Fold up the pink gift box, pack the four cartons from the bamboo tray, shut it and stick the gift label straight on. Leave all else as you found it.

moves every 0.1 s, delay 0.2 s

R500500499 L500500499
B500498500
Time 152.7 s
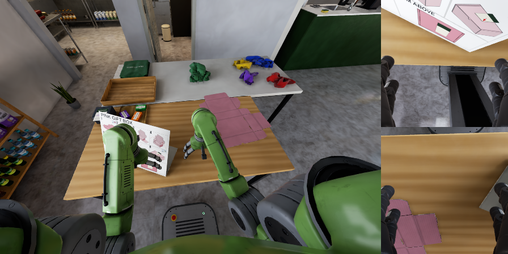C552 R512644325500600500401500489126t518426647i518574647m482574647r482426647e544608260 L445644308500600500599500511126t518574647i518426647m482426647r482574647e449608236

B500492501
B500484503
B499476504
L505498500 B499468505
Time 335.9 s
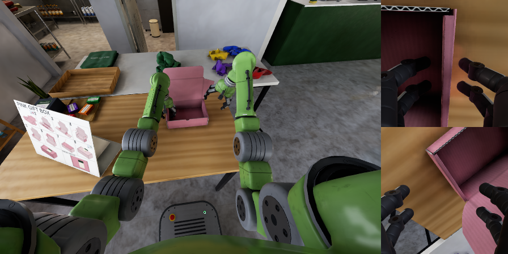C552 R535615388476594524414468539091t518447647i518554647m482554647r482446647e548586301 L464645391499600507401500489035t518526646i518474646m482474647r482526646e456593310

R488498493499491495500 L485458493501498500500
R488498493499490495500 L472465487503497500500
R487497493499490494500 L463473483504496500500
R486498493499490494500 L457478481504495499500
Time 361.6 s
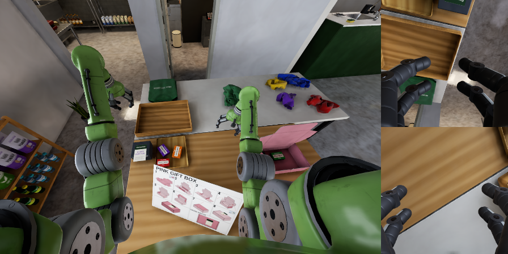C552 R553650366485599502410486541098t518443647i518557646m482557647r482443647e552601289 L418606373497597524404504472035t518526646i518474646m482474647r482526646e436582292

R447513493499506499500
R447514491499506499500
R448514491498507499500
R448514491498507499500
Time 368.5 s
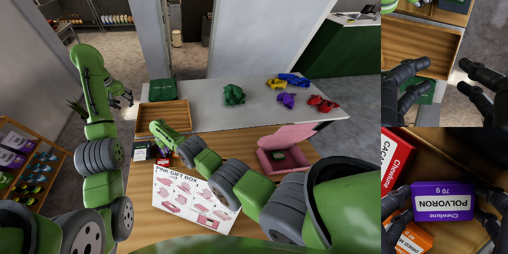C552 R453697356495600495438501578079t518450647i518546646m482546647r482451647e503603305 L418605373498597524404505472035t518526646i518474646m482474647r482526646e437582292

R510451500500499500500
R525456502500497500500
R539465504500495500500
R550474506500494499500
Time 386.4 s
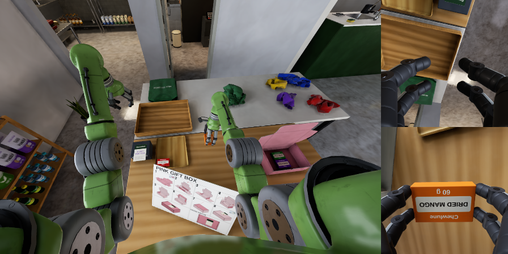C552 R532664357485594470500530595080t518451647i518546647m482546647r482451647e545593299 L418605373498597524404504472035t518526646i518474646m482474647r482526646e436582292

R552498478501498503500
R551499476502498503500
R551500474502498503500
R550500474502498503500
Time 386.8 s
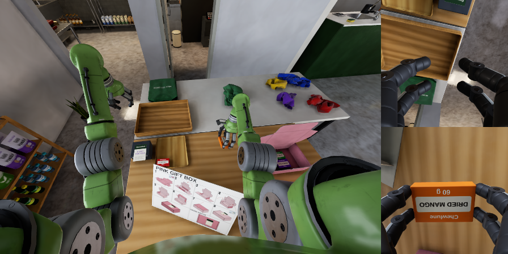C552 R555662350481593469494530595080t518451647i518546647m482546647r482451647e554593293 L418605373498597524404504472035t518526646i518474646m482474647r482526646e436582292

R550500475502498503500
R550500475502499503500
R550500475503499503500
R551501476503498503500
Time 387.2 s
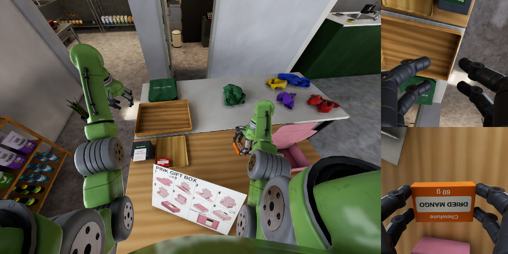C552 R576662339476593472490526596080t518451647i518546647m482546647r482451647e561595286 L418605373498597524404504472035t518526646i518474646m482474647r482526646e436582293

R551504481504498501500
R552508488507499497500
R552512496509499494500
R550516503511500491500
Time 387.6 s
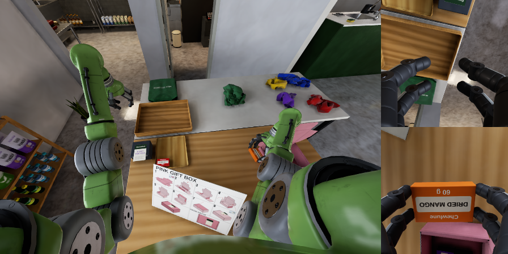C552 R598663330472593476487521597080t518451647i518546647m482546647r482451647e569596283 L418605373497597524404504472035t518526646i518474646m482474647r482526646e436582293

R547518508512500489500
R542518510512500488500
R535514509511500489500
R526510507508500492500
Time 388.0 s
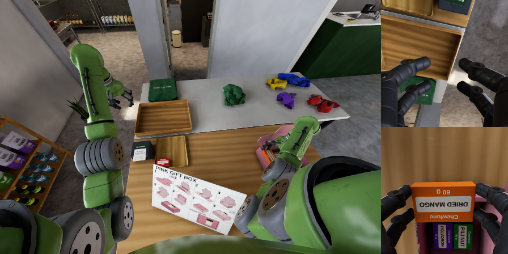C552 R620671330482598490488508599080t518451647i518546647m482546647r482451647e576605282 L418605373497597524404504472035t518526646i518474646m482474647r482526646e435582293

R516506505505500494500
R506502503
hold
R499499500501501499500
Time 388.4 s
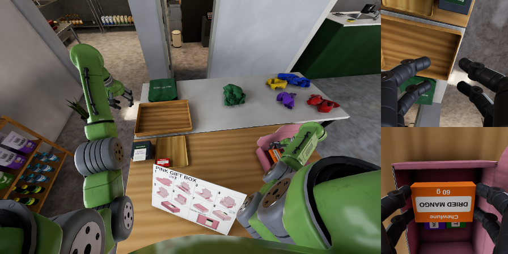C552 R632676333493600501488498599080t518451647i518546647m482546647r482451647e579610281 L418605373497597524404504472035t518526646i518474646m482474647r482526646e435582293

hold
hold
R499515500499500500500
R499531500497499500500
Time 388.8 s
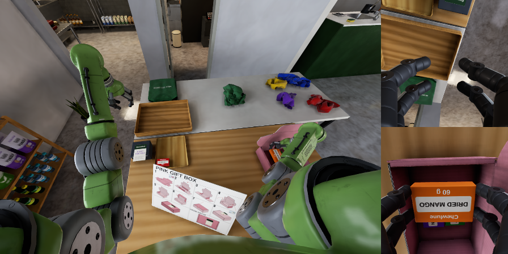C552 R633676334495600502489497599080t518451647i518546647m482546647r482451647e578610281 L418605373497597524404504472035t518526646i518474646m482474647r482526646e436582293

R498537499
R499532500499500499500
R499527499
R499522498
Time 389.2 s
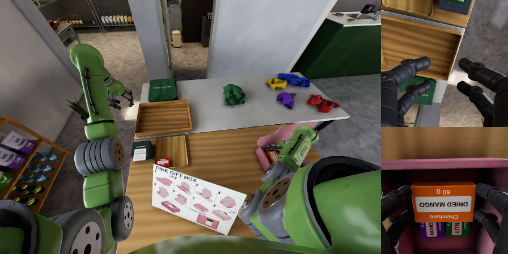C552 R633687334494600499488500599080t518451647i518546647m482546647r482451647e580613283 L418605373497597524404504472035t518526646i518474646m482474647r482526646e436582293

R499516498
R499511499
R499505500
hold
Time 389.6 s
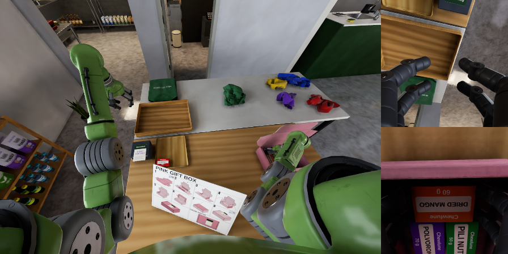C552 R633697334495600499489501599080t518451647i518546647m482546647r482451647e581616284 L418605373497597524404504472035t518526646i518474646m482474647r482526646e436582293

R499499499
hold
Re500509500
hold
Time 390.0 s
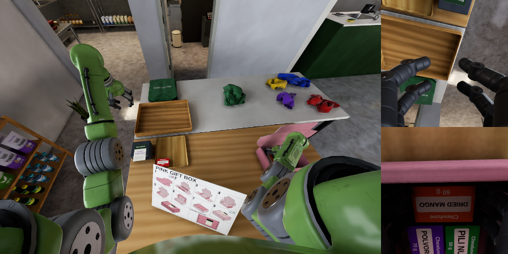C552 R633699334495600499489500599080t518451647i518546647m482546647r482451647e581616284 L418605373497597524404504472035t518526646i518474646m482474647r482526646e436582293

Rt500504500i500494500m500494500r500507500
Rt500499500i500499500m500499500r500500501
Ri500501500m500501500r500499500
Rt500498500i500501500m500502500r500499500
Rt500498500i500502500m500502500r500498500
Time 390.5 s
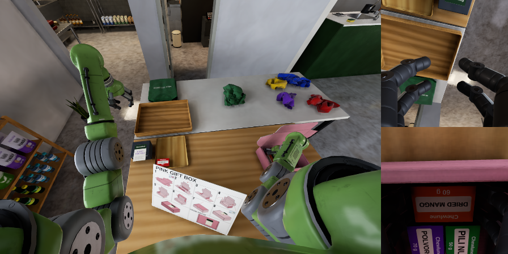C552 R633699334495600499489500599083t518449647i518548647m482548647r482449647e580617284 L418605373497597524404504472035t518526646i518474646m482474647r482526646e436582293

Rt500497500i500503500m500503500r500498500
Rt500496500i500507500m500506500r500495500
Rt500498500i500505500r500497500
Rr500499500
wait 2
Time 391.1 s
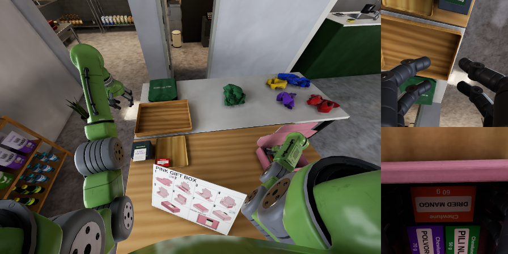C552 R633699334495600499489500599092t518445647i518554647m482553647r482445647e580617284 L418605373497597524404504472035t518526646i518474646m482474647r482526646e436582293

hold
R499492499
R499481499e498500498 Le500499501
R499467499e497496497
R500454499502500501500e497492496
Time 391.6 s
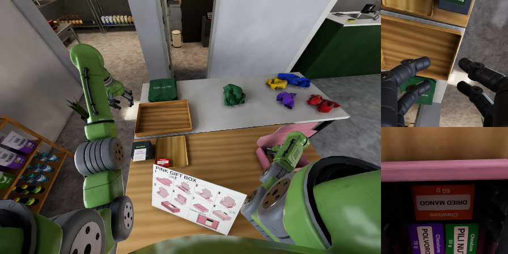C552 R633697334495600499489500599092t518446647i518554647m482554647r482445647e580617284 L418605373497597524404504472035t518526646i518474646m482474647r482526646e435582293

R492450496500501503500
R478455492496503505500
R465463490491504507500
R455471488487505510500
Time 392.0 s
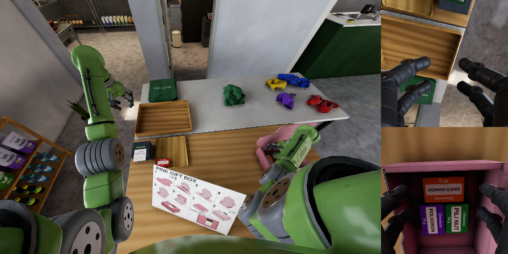C552 R630680333493600500490500600092t518446647i518554647m482554647r482445647e578616282 L418606373497597524404504472035t518526646i518474646m482474647r482526646e436582293

R451478490485506510500
R448481493485507508500
R446484499487508505500
R445489506489510502500
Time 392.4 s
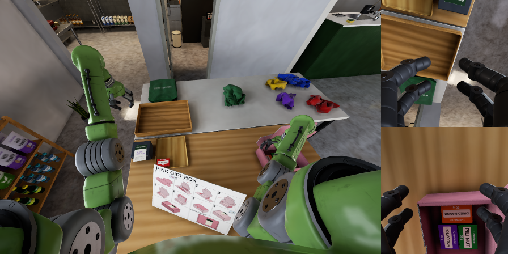C552 R611668329481597484497516599092t518446647i518554647m482554647r482446647e573607281 L418606373497597524404504472035t518526646i518474646m482474647r482526646e436582293

R446493513492511499500e482493507
R447497519493511495500e482500508
R447499522494511493500e482501511
R447499524495512493500e483499514
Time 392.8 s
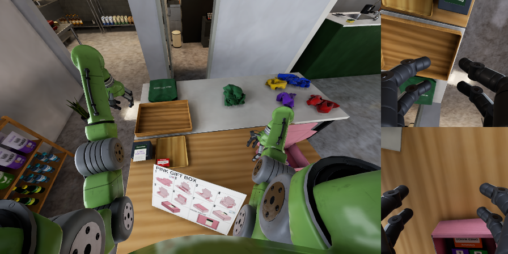C552 R589663333478594473511530595092t518446647i518554647m482554647r482446647e565599283 L418605373497597524404504472035t518526646i518474646m482474647r482526646e436582293

R448500524495512493500e484497517
R449499524495511492500e484496521
R449499523495511492500e483498523 Le500499501
R448499522496512493500
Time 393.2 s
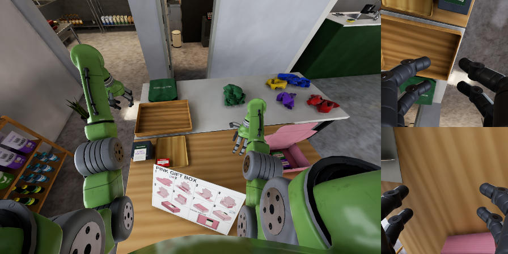C552 R567663344485594468531535588092t518446647i518554647m482554647r482446647e558599288 L418605373497597524404504472035t518526646i518474646m482474647r482526646e436582293

R448500520497512493500
R447501517497513492500
R446502512498514493500
R445503507500514493500
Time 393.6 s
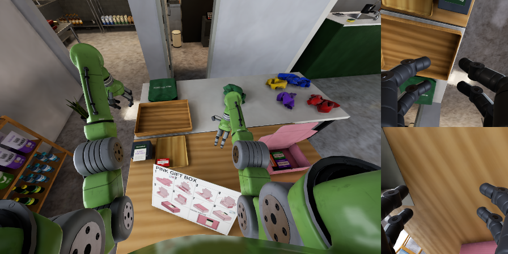C552 R545662354490593464550536579092t518446647i518554647m482554647r482446647e550596298 L418604373497597524404504472035t518526646i518474646m482474647r482526646e436581292

R445505501501515493500
R445506496502515494500
R447508490503515495500
R448508486504516495500
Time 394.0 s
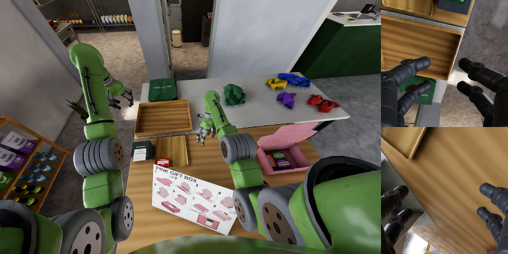C552 R521664357493593464569530566092t518446647i518554647m482554647r482446647e540593303 L418604373497597524404504472035t518526646i518474646m482474647r482526646e436581292

R448509483505516495500
R448510482505516495500
R449510481505516495500
R449510481505516495500
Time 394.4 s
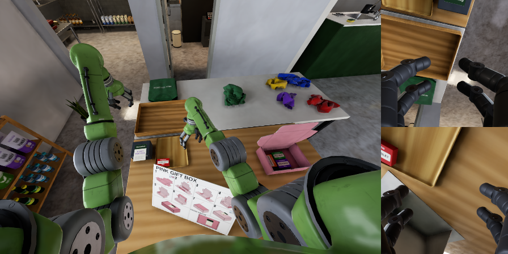C552 R499668352494596472585520549092t518446647i518554647m482554647r482446647e531594299 L418604373497597524404504472035t518526646i518474646m482474647r482526646e436581292

R449510481505516495500
R448509481505516495500
R451508482505515496500
R455508483505514496500
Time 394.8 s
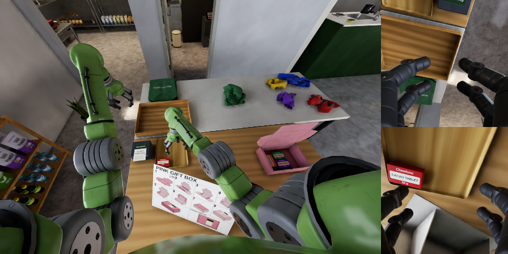C552 R476673344497598479595509529092t518446647i518554647m482554647r482446647e521595294 L418604373497597524404504472035t518526646i518474646m482474647r482526646e436581292

R463507486504511497500
R472505489503508498500
R483503493502506499500
R494500496
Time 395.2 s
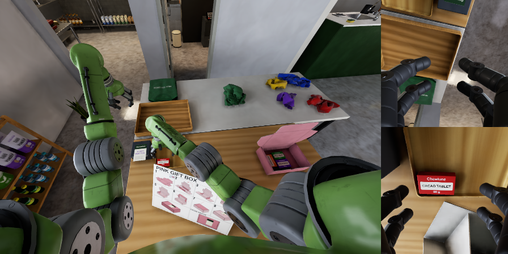C552 R458677339500599486599501511092t518446647i518554647m482554647r482446647e511595293 L418604373497597524404504472035t518526646i518474646m482474647r482526646e437581292

hold
hold
hold
R502513495
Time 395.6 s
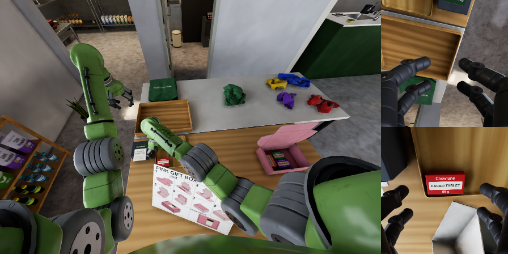C552 R455677337501599487600500507092t518446647i518554647m482554647r482446647e508595292 L418604373498597524404504472035t518526646i518474646m482474647r482526646e437581292

R502527490
R503534488
R502531490
R502526494
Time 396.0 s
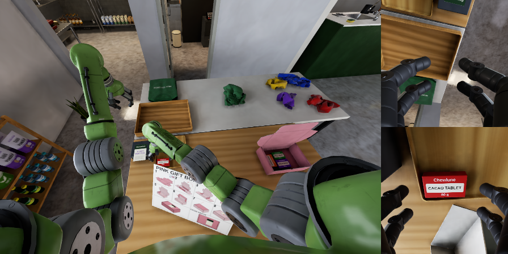C552 R455685335501599487600500507092t518446647i518554647m482554647r482446647e508598292 L418604373498597524404504472035t518526646i518474646m482474647r482526646e437581292

R502520497
R502514499
R501510499
R501505499
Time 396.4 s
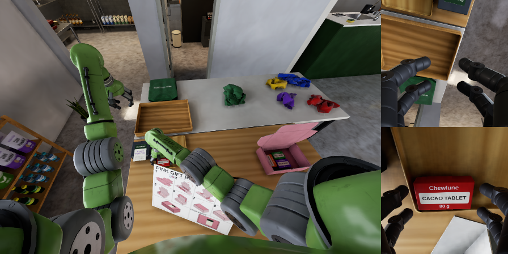C552 R456696333501599486600500507092t518446647i518554647m482554647r482446647e507603292 L418604373498597524404504472035t518526646i518474646m482474647r482526646e437581292

hold
hold
Rt500505500i500497500m500497500r500502500 L501498501500496496500
Rt500507500i500495500m500495500r500504500 L500498504500492492500
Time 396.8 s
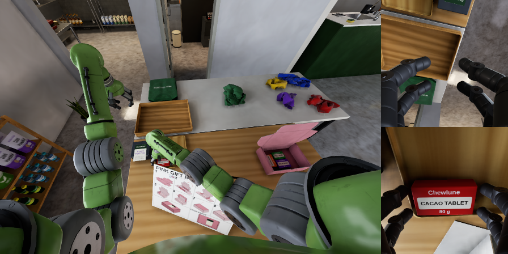C552 R455698333500599487600501507093t518446647i518554647m482554647r482446647e506604292 L418604373498597524404504472035t518526646i518474646m482474647r482526646e437581292

R501500500t500506500 L498498505501491490500
Ri500495500m500495500r500504500 L498497505501491490500
Rt500497500i500495500m500495500r500504500 L499497504501491490500
R502498499i500495500m500495500r500504500 L500497504501490490500
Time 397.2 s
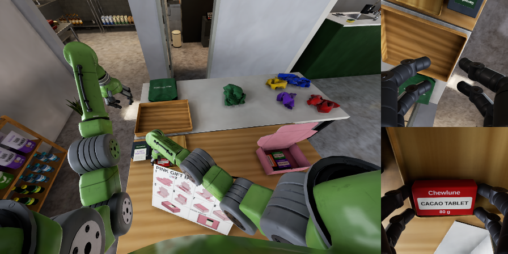C552 R455698333500599487600501507084t518450646i518550647m482550647r482449647e506604292 L417604375506597525409515462035t518526646i518474646m482474647r482526646e434579293

R502490498i500495500m500495500r500504500e502502498 L500498505501491490500
R501478499i500495500m500495500r500499500e504502496 L500498505501491491500
R500464501t500505500r500504500e506501495 L500497504501491490500
R501454503500499500500t500510501i500491500m500490500r500510500e506499496 L499497504500491490500e491500504
